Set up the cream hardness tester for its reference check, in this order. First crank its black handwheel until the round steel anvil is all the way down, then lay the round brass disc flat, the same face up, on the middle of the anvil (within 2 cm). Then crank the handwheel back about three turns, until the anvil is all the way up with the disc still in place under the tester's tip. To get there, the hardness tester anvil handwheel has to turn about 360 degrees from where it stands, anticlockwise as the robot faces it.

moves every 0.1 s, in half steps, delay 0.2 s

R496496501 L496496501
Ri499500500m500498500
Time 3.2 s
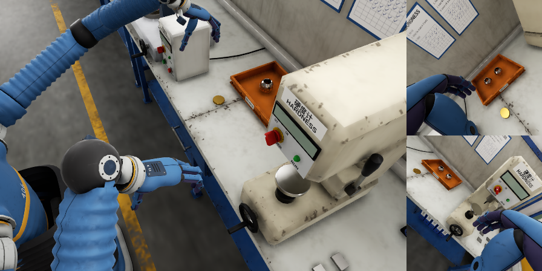C553 R477649319500600500589500545116t515473639i523611642m506611642r489611637e445658202 L495657471500600500411500455116t515527639i523389642m506389642r490388637e377669503

Ri497500500m499475498r500488501
R498496501i495500500m499442479r499450491 L498498501
Ri494500500m500433453r500428464
Ri495500500m501455450r502440437
Rm502483464r502473446
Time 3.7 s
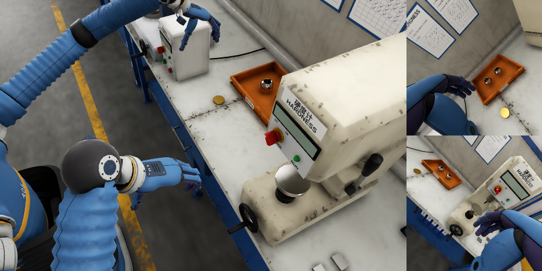C553 R477649319500600500589500545107t515473639i520611642m505579637r489590637e445658202 L494657471500600500411500455116t515527639i523389642m506389642r490388637e377669503

hold
Rm500499493
Rt500501500m500500497r500500498
R502510501503506503500t500504502i500496500
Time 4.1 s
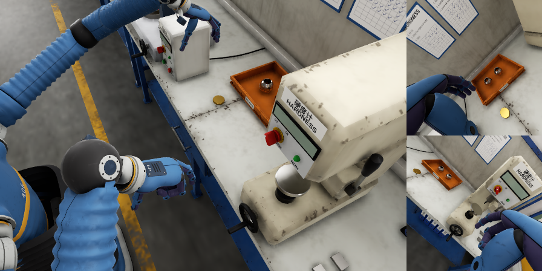C553 R477649319500600500589500545085t515473639i515611642m507534584r491531572e445658202 L495657471500600500411500455116t515527639i523389642m506389642r490388637e377669503

R510532503505516510500t500507503i500493500
R518552503508524515500t500510502i500490500
R522560504511528518500t500510501i500490500
R522562503513528519500t500508502i500490500
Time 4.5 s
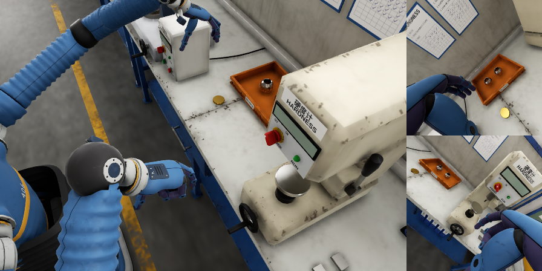C553 R478652319497600502591502541078t515477640i515607642m507534581r491531571e445659201 L494657471500600500411500455116t515527639i523389642m506389642r490388637e377669503

R522562503511528518500t500510500i500490500e499526489
R522564503511530518500t500510500i500489500e498524491
R522562504511530518500t500509500i500495500e500526492
R522566503511530520500i500495500e500528492
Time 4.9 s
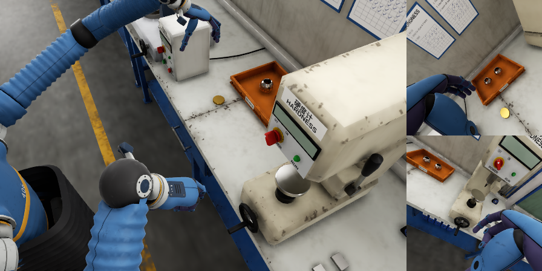C553 R483666320485598512597512522059t515489643i515593642m507534581r491531571e446665199 L495657471500600500411500455116t515527639i523389642m506389642r490388637e377669503

R522564503513530519500t500503502i500495500m500500499
R520564502513528519500t500513503i501481498m500500496r500501497
R520564502511528518500t500495497i500499500m499500500r501500500
R520564502511530518500t500493495m500500501r500500501
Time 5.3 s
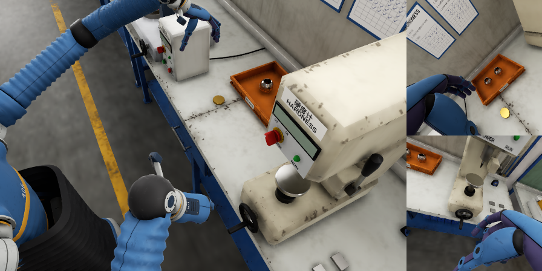C553 R488679321475593525597525503047t515498645i515585642m507534580r491531571e445671197 L495657471500600500411500455116t515527639i523389642m506389642r490388637e377669503

R520564502511530518500t500493496
R520564502511530518500t500500499
R520564502511530518500t500503500
R520566502513530519500e495518494
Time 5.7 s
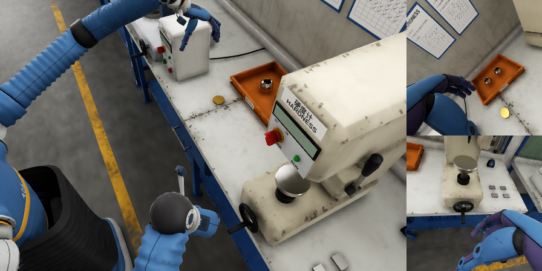C553 R492693322469587539591539485050t515494642i515583642m507534580r491531570e444677195 L495657471500600500411500455116t515527639i523389642m506389642r490388637e377669503

R520566502513528519500t500503500
R518564501511528518500t500509502i500491499m500500499r500500499
R518566501511530520500t500502500i500501500m500500501r501500500
R520564502511530518500i500503500m500500501
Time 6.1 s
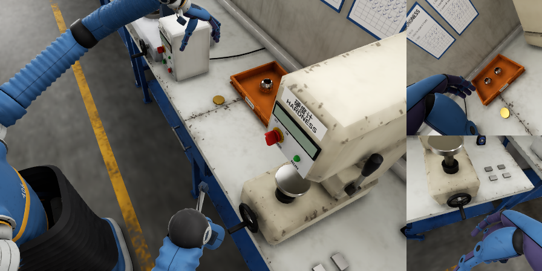C553 R497709323467577555578554470046t515498642i515583642m507534580r491531571e442682192 L495657471500600500411500455116t515527639i523389642m506389642r490388637e377669503

R520564502513530519500
R518564503513530519500i500501500
R516566503511530518500r499500500
R516566501511530518500e501512502
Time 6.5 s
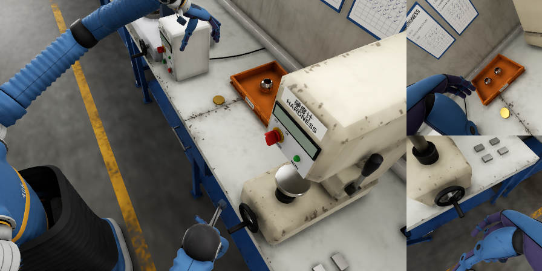C553 R502721324470569566564566461044t515500643i515584642m507535580r492531570e442686191 L495657471500600500411500455116t515527639i523389642m506389642r490388637e377669503

R518566501511530518500e502510501
R518564501511530518500e504512501
R516566503511528520500e507514504
R516560503511526518500e507512504
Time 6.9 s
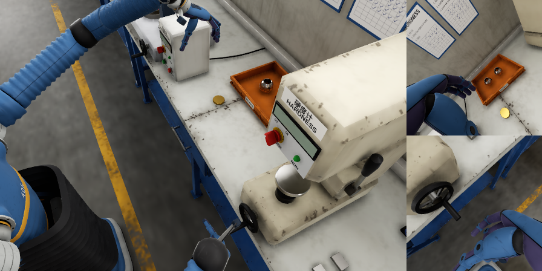C553 R506735325476558578545577455044t515500643i515584642m507535580r491531570e441689190 L495657471500600500411500455116t515527639i523389642m506389642r490388637e376668503

R513550504511524514500
R506532502505518510500
R502512501
hold
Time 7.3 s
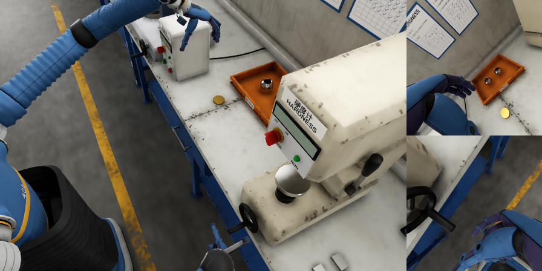C553 R511748326485549586526586455044t515500643i515584642m507535580r491531570e441691191 L495657471500600500411500455116t515527639i523389642m506389642r490388637e377669503

R498496501
hold
hold
hold
R496494501
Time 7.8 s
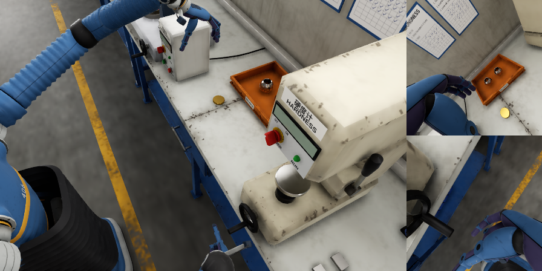C553 R511750326487549586522586455044t515500643i515584642m507535580r491531570e442692191 L495657471500600500411500455116t515527639i523389642m506389642r490388637e377669503

R496492501
R496492501
hold
hold
R497508524
